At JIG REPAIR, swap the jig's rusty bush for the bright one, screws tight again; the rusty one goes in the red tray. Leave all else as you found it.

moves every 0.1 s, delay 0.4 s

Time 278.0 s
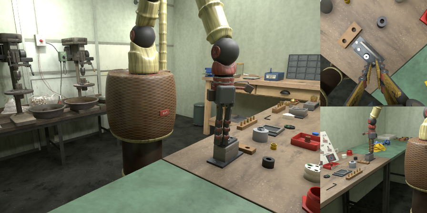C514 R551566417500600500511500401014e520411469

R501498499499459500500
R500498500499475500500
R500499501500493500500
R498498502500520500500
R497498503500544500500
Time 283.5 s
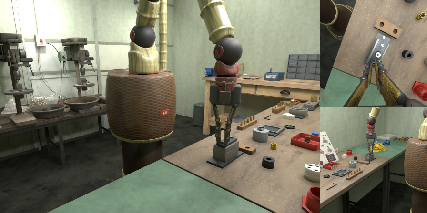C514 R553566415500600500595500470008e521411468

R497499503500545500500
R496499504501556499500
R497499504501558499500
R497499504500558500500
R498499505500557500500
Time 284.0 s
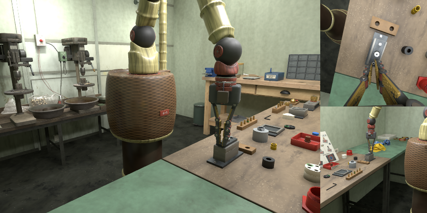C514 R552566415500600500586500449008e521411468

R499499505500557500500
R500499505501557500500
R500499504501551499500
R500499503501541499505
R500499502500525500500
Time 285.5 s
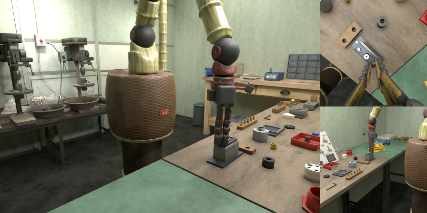C514 R551566417500600500522500403013e520411469

R501498500499458500500
R501498500499474500500
R500498500500493500500
R498499501500521500500
R496499502500545500500
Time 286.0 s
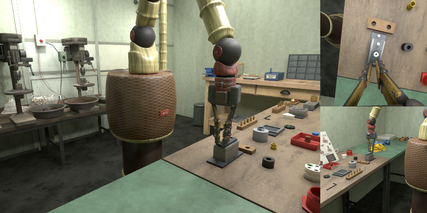C514 R552566415500600500592500461013e521412468

R496498503500556500500
R496498503500558500497
R497498504500558500497
R498498504500557499497
R498498504500557499497
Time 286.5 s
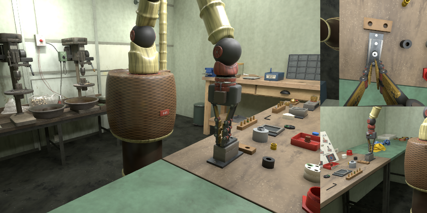C514 R552566416500600500574500432009e520411468

R499498504501556500497
R499498504501551500497
R500498504500542500505
R499498503500525500500
R499498502501506500500
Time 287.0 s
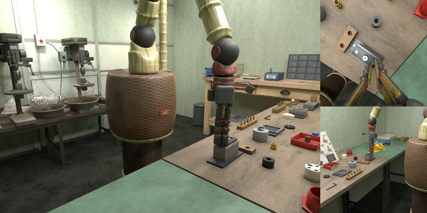C514 R552566417500600500477500403009e520411469

R498498501501479500500
R497498500500455500500
R498499498500444500500
R499499497500443501500
R500499496500443501500
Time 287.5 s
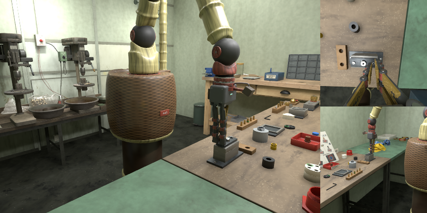C514 R552566418500600500436500423009e520411469

R500498497500442500500
R501498498500442500500
R501498499499444500493
R501498499500450500500
R501498500500458500500
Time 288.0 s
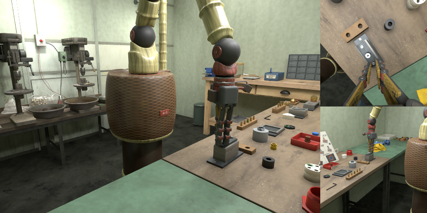C514 R552566416499600500532501405014e520411469

R501499500500475500500
R500499501500494500500
R498499502500521500500
R497499502500544500500
R496499503500555500497
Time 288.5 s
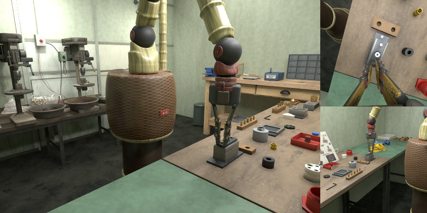C514 R553566415500600500594500466009e521412468

R497499504500557499500
R497499504500558499500
R498499504500558500500
R498499504501557500500
R499499504501556500500
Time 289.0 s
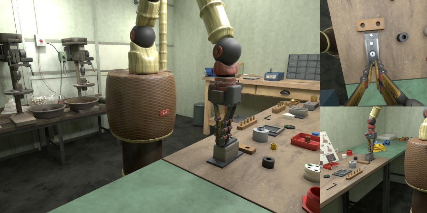C514 R552566416500600500558500418008e520411468

R500499504500551500500
R500499504500542500505
R499499503500525500500
R499499502501506500500
R498499501501478500500
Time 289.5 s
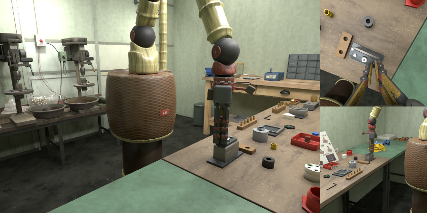C514 R552566417500600500451500413008e520411469

R497499499500453500500
R498498497500441500500
R499498496500439500500
R500498497500440500500
R501498497499440500500
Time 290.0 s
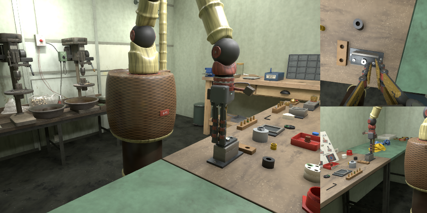C514 R551566418500600500461500408013e520411469

R501498498499440500500
R501499499500441501487
R502499499500446501500
R502499499500455500500
R501498500500472500500
